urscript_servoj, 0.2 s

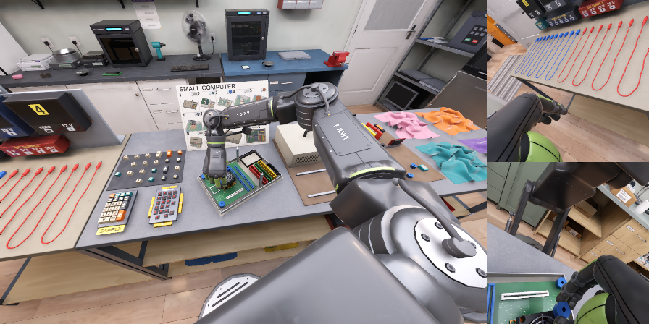R joints 93 30 -112 78 -46 82 67, 431 -132 82, 0 0 -100, -87 49 0, 12, tips 13 30 124, 23 57 126, 7 57 125, -10 40 63, -21 40 57. L joints -11 66 40 129 54 -104 48, 349 470 219, 0 0 -100, -82 -57 1, 96, tips 15 12 123, 21 -106 124, 4 -106 125, -13 -107 122, -28 -104 102. Torso joints 466. Base. Head -28 48. Camera 92 -35 573, 59 -32 -74, -47 -88 0
servoj([1.6295, 0.5162, -1.9615, 1.3699, -0.8104, 1.4394, 1.1748]) # right
rq_move(222) # right
set_thumb([0.013, 0.030, 0.124]) # right
set_index([0.023, 0.057, 0.126]) # right
set_middle([0.007, 0.057, 0.125]) # right
set_ring([-0.010, 0.040, 0.063]) # right
set_little([-0.021, 0.040, 0.057]) # right
servoj([-0.1950, 1.1508, 0.6977, 2.2544, 0.9453, -1.8115, 0.8303]) # left
rq_move(0) # left
set_thumb([0.015, 0.012, 0.123]) # left
set_index([0.021, -0.106, 0.124]) # left
set_middle([0.004, -0.106, 0.125]) # left
set_ring([-0.013, -0.107, 0.122]) # left
set_little([-0.028, -0.104, 0.102]) # left
set_torso([0.466])
set_base([0.000, 0.000, 0.0000])
set_head([-0.4900, 0.8366])

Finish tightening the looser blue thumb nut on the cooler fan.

servoj([1.6383, 0.5818, -1.9721, 1.4352, -0.7934, 1.3088, 1.3328]) # right
rq_move(255) # right
set_thumb([0.018, 0.051, 0.116]) # right
set_index([0.021, 0.043, 0.120]) # right
set_middle([0.005, 0.046, 0.119]) # right
set_ring([-0.010, 0.040, 0.061]) # right
set_little([-0.020, 0.040, 0.055]) # right
servoj([-0.1987, 1.1462, 0.6962, 2.2568, 0.9399, -1.8087, 0.8299]) # left
set_torso([0.468])
